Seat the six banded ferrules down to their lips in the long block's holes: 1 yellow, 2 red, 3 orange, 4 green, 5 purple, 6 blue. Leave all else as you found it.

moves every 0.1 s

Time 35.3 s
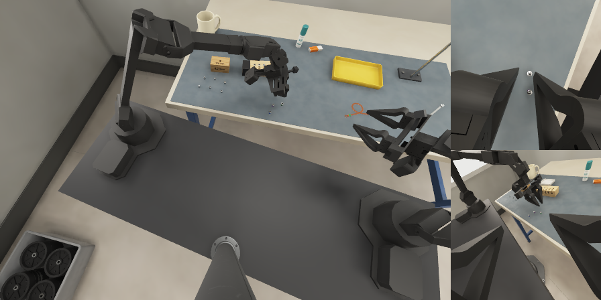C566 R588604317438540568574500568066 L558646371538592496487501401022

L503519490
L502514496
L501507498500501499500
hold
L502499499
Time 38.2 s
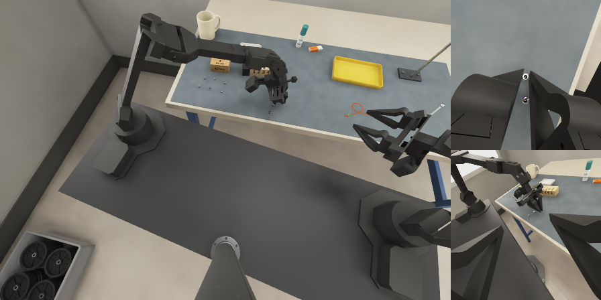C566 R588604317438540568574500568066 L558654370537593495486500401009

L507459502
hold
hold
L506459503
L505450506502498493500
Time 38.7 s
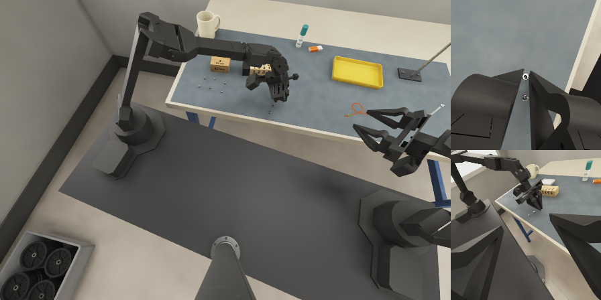C566 R588604317438540568574500568066 L559650370538593495486500401009

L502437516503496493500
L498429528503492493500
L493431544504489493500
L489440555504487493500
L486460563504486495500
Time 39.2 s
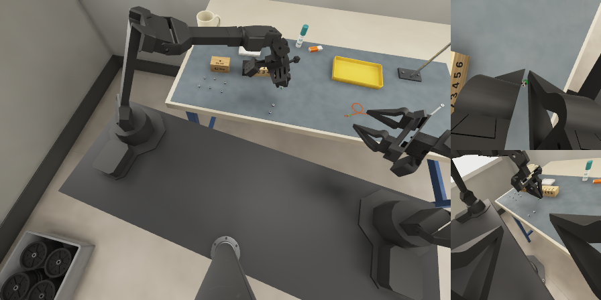C566 R588604317438540568574500568066 L557638379539592500495502400000

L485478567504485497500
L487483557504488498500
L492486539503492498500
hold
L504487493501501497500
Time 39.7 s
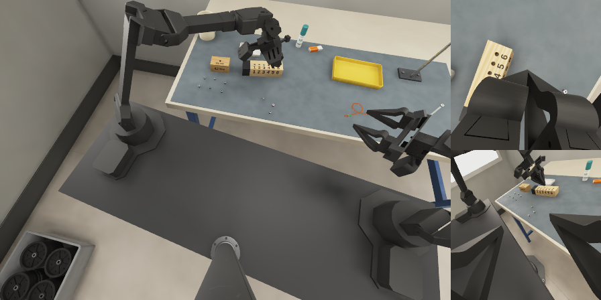C566 R588604317438540568574500568066 L551635398538592509509505401000

hold
hold
hold
hold
L502475498508513497522
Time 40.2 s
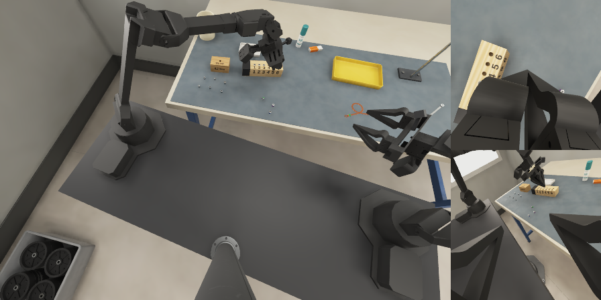C566 R588604317438540568574500568066 L552636395538592508507505400000

L501467496516525498500
L499467495522536500500
L498468493524539501500
L496472493524541502500
L496476494523541504500
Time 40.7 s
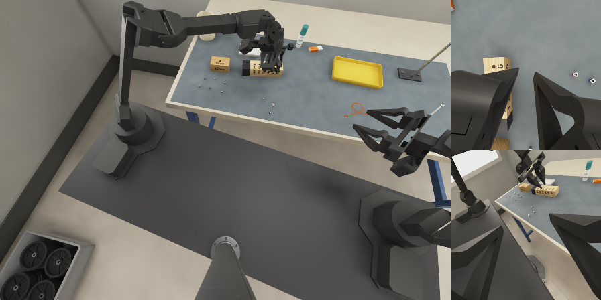C566 R588604317438540568574500568066 L551635394537592512464526410022

L496478494523541504500
L496478495522540505500
L496478494522541505500
L497478494522541506500
L497478494522541506500
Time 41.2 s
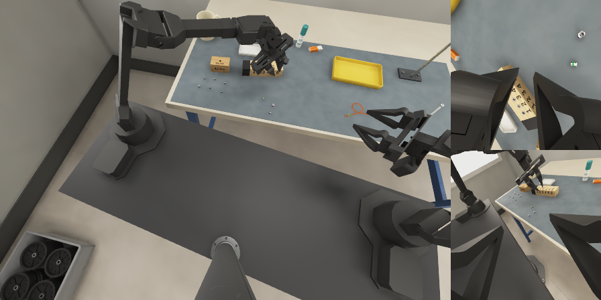C566 R588604317438540568574500568066 L549636392532593517419537454022

L497478495521541507500
L497478495521541507500
L497478495521541508500
L497477494521540508500
L497477494520540508500
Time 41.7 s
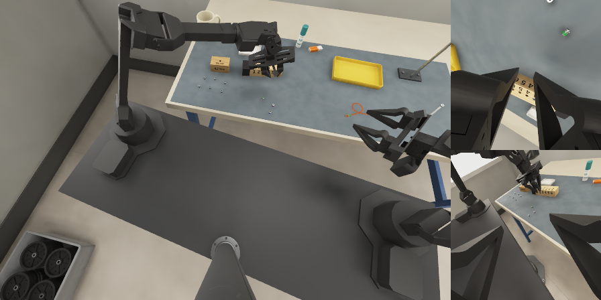C566 R588604317438540568574500568066 L547638390528593523404525515022

L497477494520541509500
L498477494520541509500
L498477494520541510500
L498477495520540510500
L498477495519540510500
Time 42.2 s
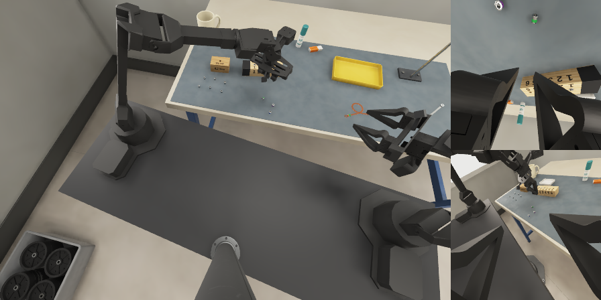C566 R588604317438540568574500568066 L545639388525592530427497568022

L499477495519540511500
L499477495519541511500
L499477494519540511500
L499477494519540512500
L499477494519540512500
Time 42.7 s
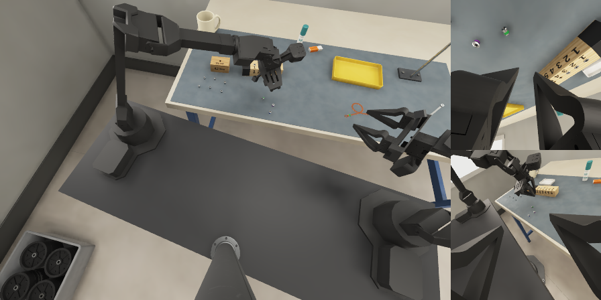C566 R588604317438540568574500568066 L544640386524590537478467592022

L499476494519540513500
L499476494519540513500
L500476494519540513500
L500477494519540513500
L500477494519540514500
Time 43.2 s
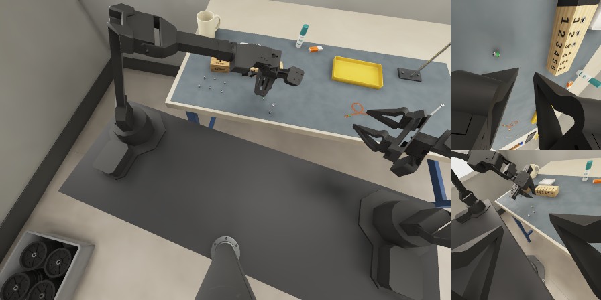C566 R588604317438540568574500568066 L543640384524586544538449577022

L500477493519539514500
L500477493518539514500
L500477493518538515500
L500477493519539515500
L500477493519539515500
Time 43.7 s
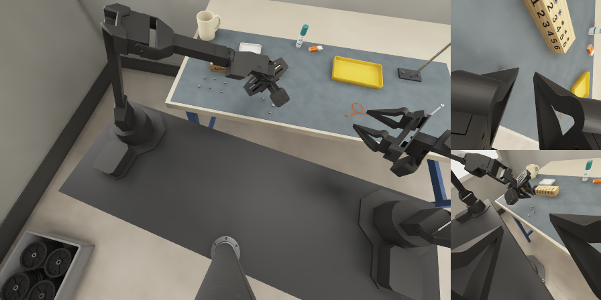C566 R588604317438540568574500568066 L542640382527582550583454532022

L500478492519538515500
L500478493519538516500
L501478492519538516500
L501478492519538517500
L501478491519538517500
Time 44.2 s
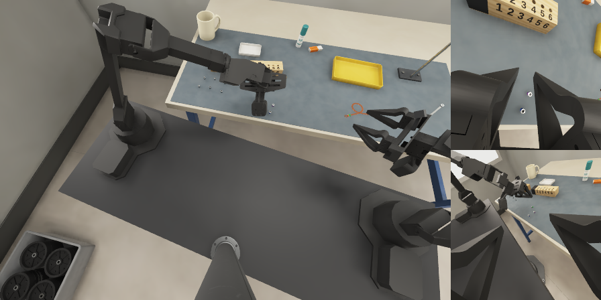C566 R588604317438540568574500568066 L541640380531578554595480475022

L500481492519535516500
L501493493514526511500
L501507496508515506500
L502512497503507502500
L502515499
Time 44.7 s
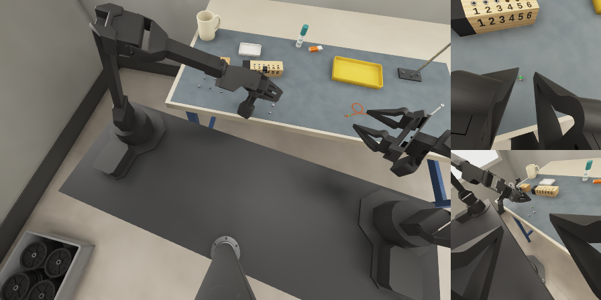C566 R588604317438540568574500568066 L540641378535576555583503444022

L501514499
L501509500
L501504500
hold
hold
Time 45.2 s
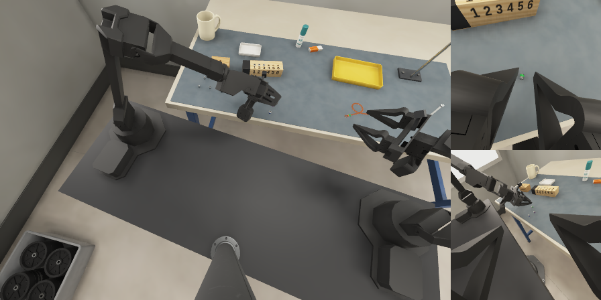C566 R588604317438540568574500568066 L541646378535576555582503443022

hold
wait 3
L499507501
L498515502
L498521503
L499521503
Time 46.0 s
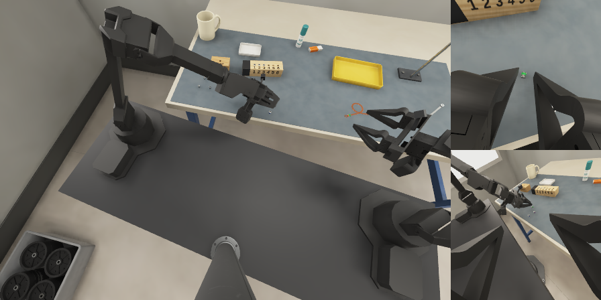C566 R588604317438540568574500568066 L540650378535576555582503443022

L500517502
L500512501
L501506501
L501503501
hold
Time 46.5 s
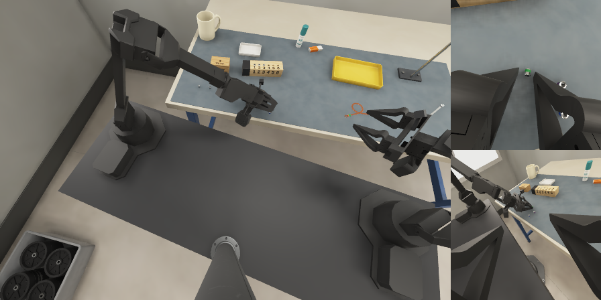C566 R588604317438540568574500568066 L540655378535576555582503443022

hold
hold
L500499501500500499478
hold
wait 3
L500499501500500500500
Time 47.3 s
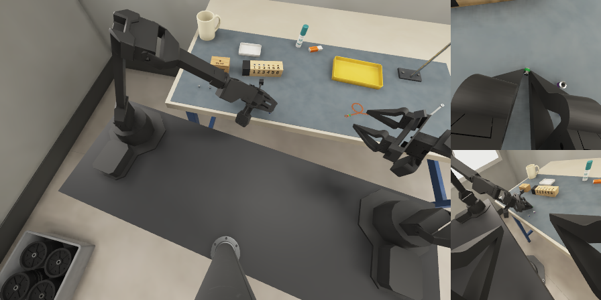C566 R588604317438540568574500568066 L540655378535576555582503443008

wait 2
L502490502500500498500
L506473503501499496500
L507460503501499494500
L507451503
L507447503
L506453502
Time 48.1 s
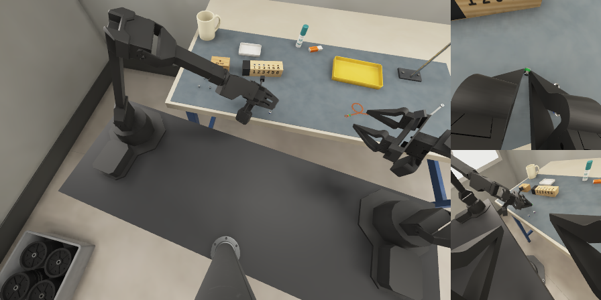C566 R588604317438540568574500568066 L540650378535575556582504443009

L506461502500499494500
hold
hold
hold
hold
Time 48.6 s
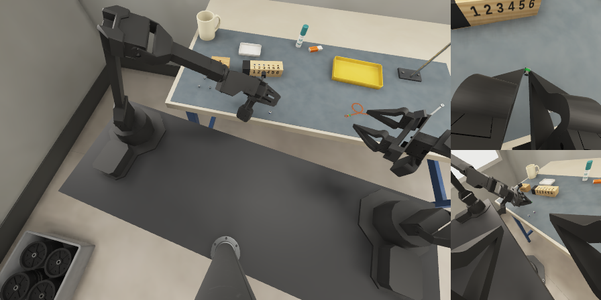C566 R588604317438540568574500568066 L540647378535576555583503444009

L505467503
L505459503501499494500
L505449502
L504444502
L503447501
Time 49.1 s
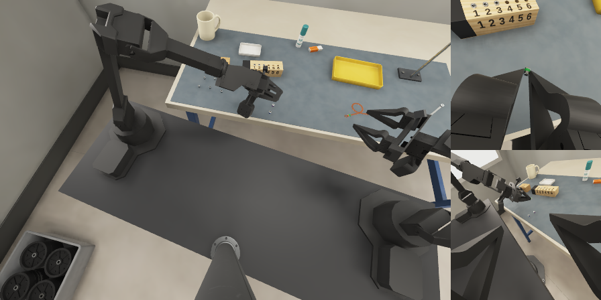C566 R588604317438540568574500568066 L540640379535575556583503444009

L502456502499498494500
L497479508492489498500
L492501515484479502500
L487513519478471504500
L486522517473469506500
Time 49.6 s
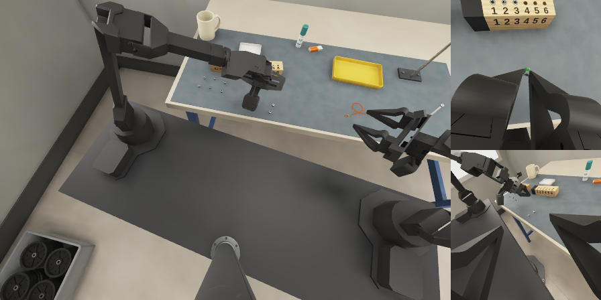C566 R588604317438540568574500568066 L537639382521585549593498463009

L487520510471469505500
L490515504469470504500
L494510498467472504500
L497506494465474503500
L502499491463477502500
